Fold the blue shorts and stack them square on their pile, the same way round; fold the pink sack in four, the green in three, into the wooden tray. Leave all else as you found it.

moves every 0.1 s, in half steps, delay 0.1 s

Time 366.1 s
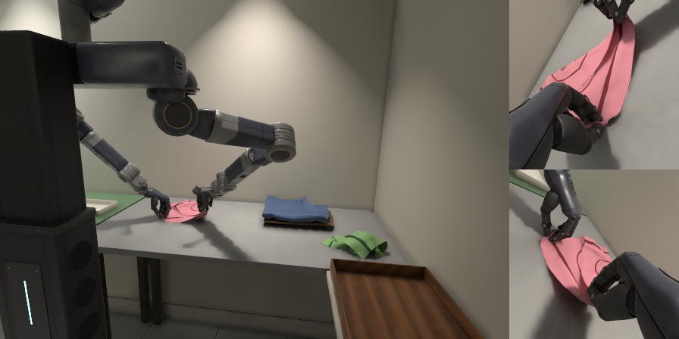C512 R445608533482595525444469577000t515554618i518558625m504557624r487553621l472555609e516526454 L398619543501600500419501441000t517454621i521440625m504441625r487444622l473443609e323512519

Lm501510496r500501500
hold
Lt502474486r500501500l500501500
Li497521492
hold
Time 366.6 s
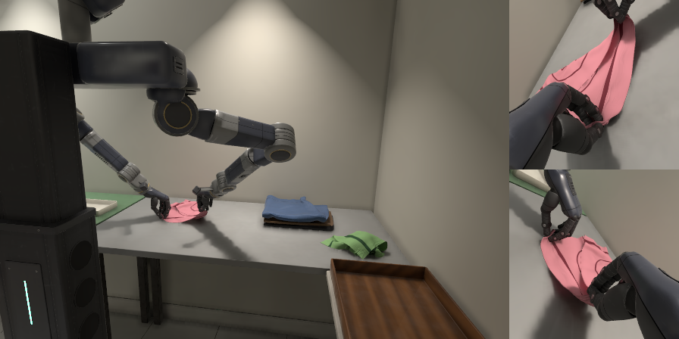C512 R445608533482595525444469577000t515554618i518558625m504557624r487553621l472555609e516526454 L398619543501600500419501441000t517454621i521439625m504441625r487445622l472444609e322512519

R500496500 L496500498500498500500m500511495r500501500
R498494501 L493490500503498498500t504474485i502522491
R498490501 L492474499505498494500l500501500
R498482501 L490458497507498490500t503474485r500501500
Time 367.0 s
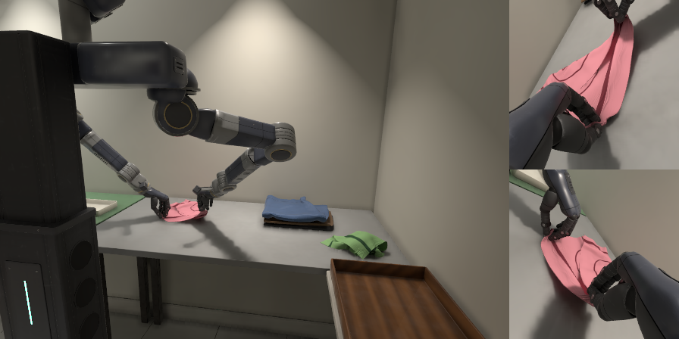C512 R445607534482595525444469577000t515554618i518558625m504557624r487553621l472555609e516525454 L398617543502600501420503441000t518454621i521439626m504442625r487446622l472444609e318513517

R498474501501502502500 L489444495511498487500
R498466501 L489432495514498485500t501473485
R500460500501504502500 L489426495514498482500
R498452497501504502500 L491426494513496483500
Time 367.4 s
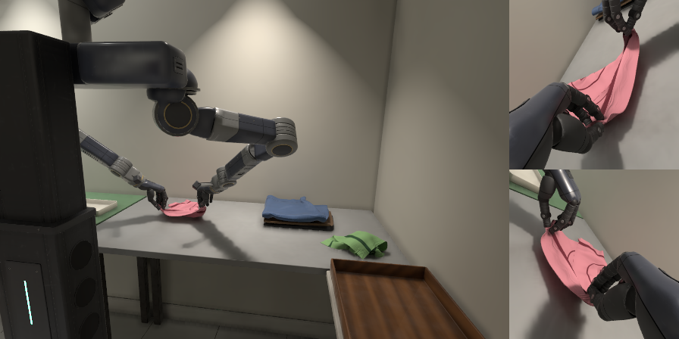C512 R445601534482595526445469577000t515554618i518558625m504557624r487553621l472555609e517519455 L396604543512599510422516440000t519454621i524439626m503442625r487447622l472445609e303514510

R499444496504504502500 L491426491511496485500m501511495e450498465
R501438494508506504500 L493426490511496485500r501501500e455498466
R500432490509506506500 L495424489513496483500e456500463
R499428491510504507500 L493424488514494485500l500501500e460504462
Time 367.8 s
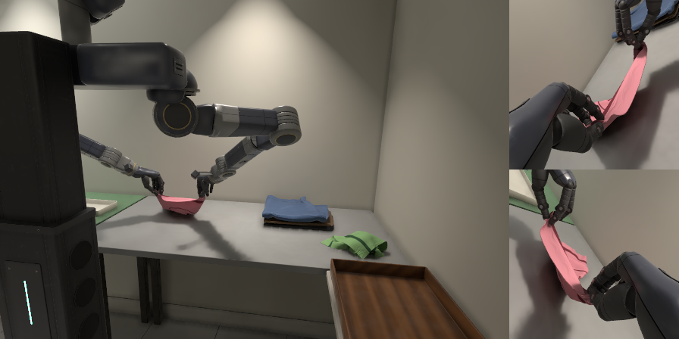C512 R445588534480593530449464578000t515554618i518559625m504557624r487553621l472555609e519512451 L395588542524595520426531440000t518453621i525440626m504443625r488447622l472445609e292514501

R497426490510504507500 L493426488512494486500i495522491e464502464
R497426490512504506500 L495428486511496487500
R499426488512502506500 L497428485509498489500i496523490
R499430488509502506500 L497428485509500489500t503474485
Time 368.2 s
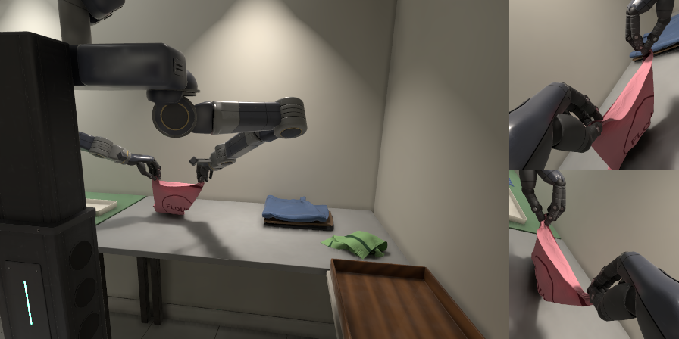C512 R445570532476589539454454576000t515554618i518559625m504557624r487553621l472555609e521506442 L394569539533590530433544441000t516452621i519439626m504443625r488448622l472446609e285513494

R498430484509500506500 L497428482507500490500
R497430480509500506500 L495430479509500491500
R498432477509500506500 L494430475509500491500
R496432474509500506500 L494430472509500491500
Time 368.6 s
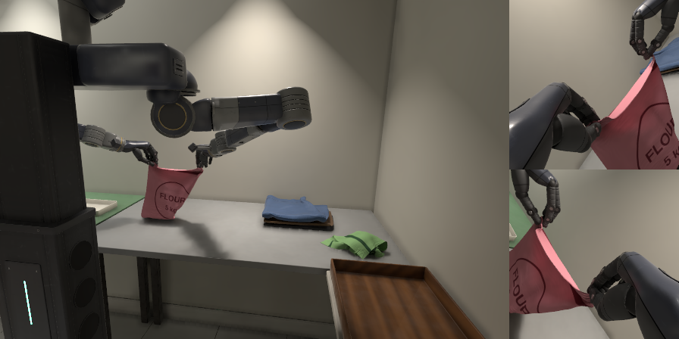C512 R444556529473586544456448573000t515554618i518559625m504557624r487553621l472555609e522499434 L393556536539586535436552444000t515452621i516439626m504443625r488448622l472446609e280508488

R495430469509500506500 L495430469507500492500e488462477
R494430465509500506500 L495430466507500492500e487456475
R495436466508500504500 L495436469504500492500
R496444471506500505500 L494446472504500495500
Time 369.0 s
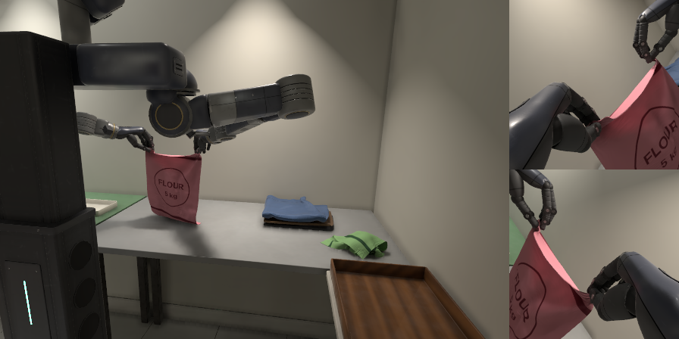C512 R443541522470581550458442570000t515554618i518559625m504557624r487553621l472555609e520492423 L393540530543581539439558446000t515452621i516439626m504443625r488448622l472446609e277499482

R497456475505500504500 L495458476502500496500
R497468482504500502500 L497470482502500496500
R496480488 L499480488
hold
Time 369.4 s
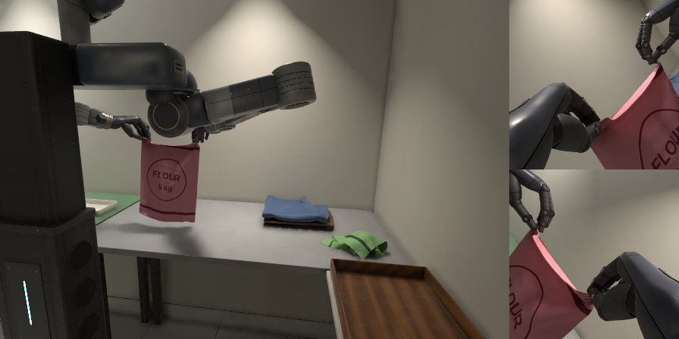C512 R443532518468579553459439568000t515554618i518559625m504557624r487553621l472555609e519488416 L392532525546579540441561448000t515452621i516439626m504443625r488448622l472446609e276494478

hold
hold
hold
hold
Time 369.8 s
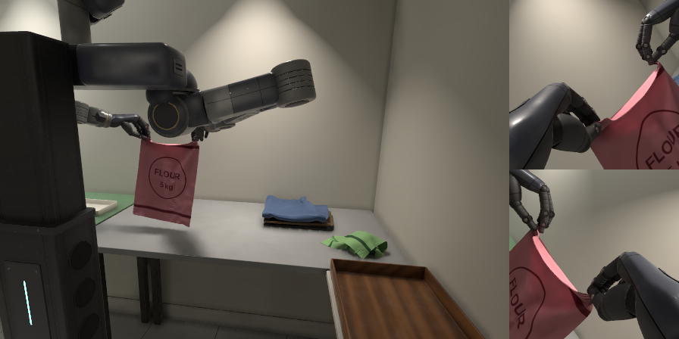C512 R443532518468579552459439568000t515554618i518559625m504557624r487553621l472555609e518488416 L392531525546579540441561448000t515452621i516439626m504443625r488448622l472446609e276494478

hold
hold
hold
hold
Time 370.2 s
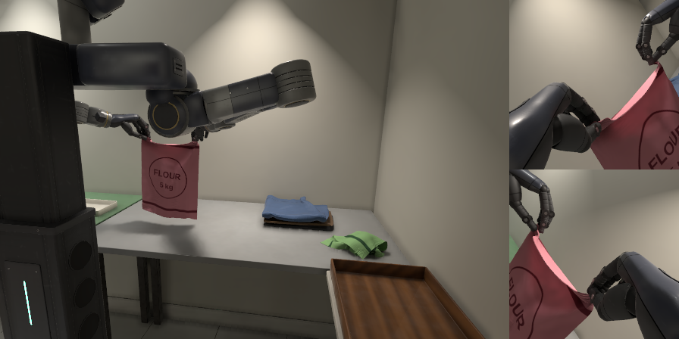C512 R442532518468579552459439568000t515554618i518559625m504557624r487553621l472555609e519488416 L392531525546579540441561448000t515452621i516439626m504443625r488448622l472446609e276494478

hold
hold
R500498497
hold
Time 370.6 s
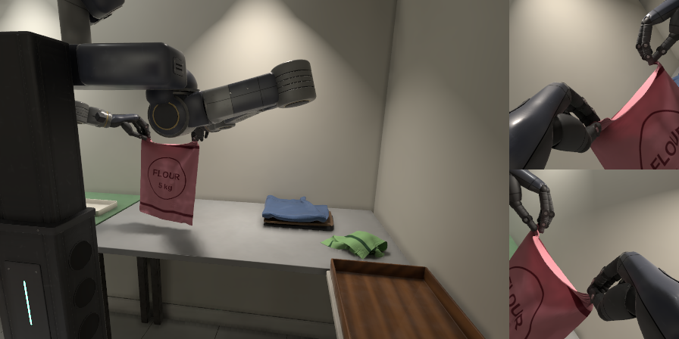C512 R443532518468579552459439568000t515554618i518559625m504557624r487553621l472555609e518488416 L392531525546579540441561448000t515452621i516439626m504443625r488448622l472446609e276494478

hold
hold
hold
hold
